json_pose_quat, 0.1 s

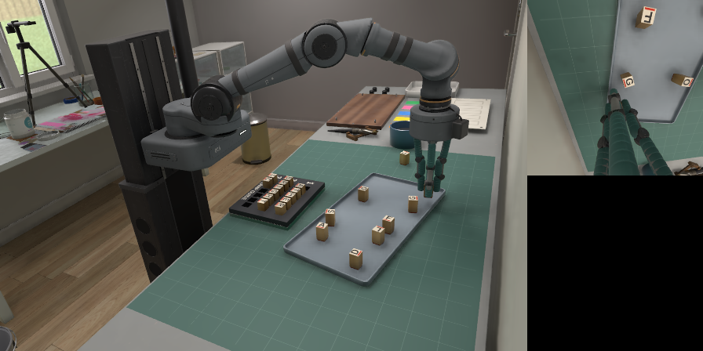R 682 94 54, 1 0 -100, -79 -62 0, 24. Base. Camera 791 -808 546, -48 76 -44, 87 48 -11
{"arm": {"position": [0.682, 0.094, 0.054], "rotation": [0.000, 0.899, -0.438, 0.004], "gripper": 0.024}, "base": [0.000, 0.000, 0.000]}

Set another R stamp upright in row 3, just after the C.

{"arm": {"position": [0.658, 0.089, 0.086], "rotation": [0.000, 0.897, -0.442, 0.004], "gripper": 0.014}}
